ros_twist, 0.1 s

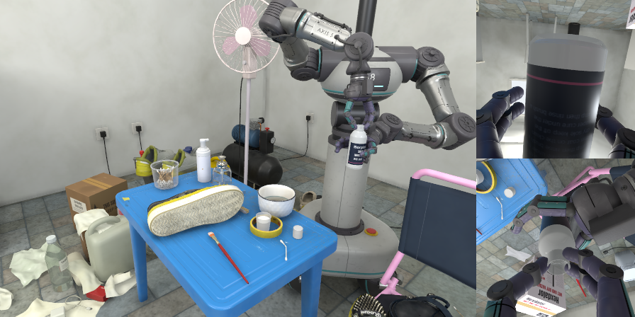R 360 -82 738, 25 7 -97, -28 96 -1, 11, tips 0 -10 95, 8 11 96, -8 12 96. L 381 -98 684, 72 -67 -14, 68 73 0, 51, tips 0 31 96, 8 -31 97, -8 -31 97. Camera 1055 -283 904, -93 -11 -35, -12 99 0

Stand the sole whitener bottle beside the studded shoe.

right_twist: {linear: {x: 0.051, y: -0.049, z: 0.049}, angular: {x: 0.00, y: 0.00, z: 0.00}}
right_gripper: {position: 0.000}
right_thumb: {thumb_x: 0.000, thumb_y: 0.000, thumb_z: 0.000}
right_index: {index_x: 0.000, index_y: 0.000, index_z: 0.000}
right_middle: {middle_x: 0.000, middle_y: 0.000, middle_z: 0.000}
left_twist: {linear: {x: -0.059, y: 0.053, z: 0.016}, angular: {x: 0.00, y: 0.00, z: 0.00}}
left_gripper: {position: 0.050}
left_thumb: {thumb_x: 0.000, thumb_y: 0.000, thumb_z: 0.000}
left_index: {index_x: 0.000, index_y: 0.000, index_z: 0.000}
left_middle: {middle_x: 0.000, middle_y: 0.000, middle_z: 0.000}
